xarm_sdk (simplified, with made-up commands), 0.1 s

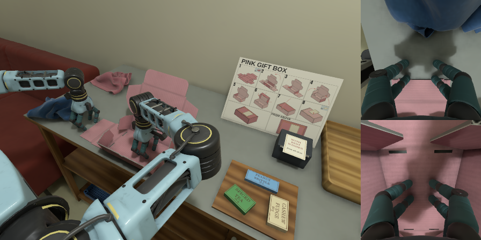R 487 -41 18, 0 0 -100, -100 0 0, 31, tips 18 -24 131, 19 23 131, -19 24 131, -19 -23 131. L 485 283 15, 0 3 -100, 100 1 0, 45, tips 19 31 131, 19 -30 131, -19 -30 131, -19 30 131. Base. Camera 63 -389 614, 70 34 -63, 48 -88 5
right.set_servo_cartesian([486.6, -40.6, 17.6, -179.9, 0.1, -89.9])
right.set_gripper_position(233)
right.move_thumb(18.5, -23.5, 131.1)
right.move_index(18.6, 23.2, 131.0)
right.move_middle(-18.6, 23.7, 131.0)
right.move_ring(-18.6, -22.7, 131.0)
left.set_servo_cartesian([484.7, 282.8, 15.2, 179.9, -2.0, 90.3])
left.set_gripper_position(342)
left.move_thumb(18.5, 30.7, 130.8)
left.move_index(18.6, -30.4, 130.9)
left.move_middle(-18.6, -30.4, 130.8)
left.move_ring(-18.6, 30.1, 130.6)
base.move(0.0, 0.0, 0.0)

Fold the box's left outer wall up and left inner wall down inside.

right.set_servo_cartesian([485.8, -40.0, 8.3, -180.0, 0.0, -89.9])
right.set_gripper_position(270)
right.move_thumb(18.9, -23.7, 131.3)
right.move_index(18.6, 27.3, 132.6)
right.move_middle(-18.6, 28.3, 132.1)
right.move_ring(-18.6, -24.2, 131.7)
left.set_servo_cartesian([485.7, 278.2, 14.8, 179.9, -1.9, 90.3])
left.move_thumb(18.5, 30.9, 130.9)
left.move_index(18.6, -30.7, 131.0)
left.move_middle(-18.6, -30.3, 131.3)
left.move_ring(-18.6, 30.5, 130.6)
